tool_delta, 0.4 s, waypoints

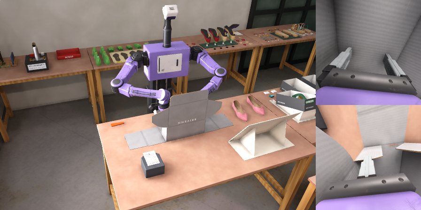R 59 1119 1437, 6 98 -17, -34 18 92, 0. L 247 1241 1550, 0 100 0, -34 0 94, 94. Base. Camera 1255, 1 56 83, 100 -1 0

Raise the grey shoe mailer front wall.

R501502512499500500500 L493511427500499499501 B500500500
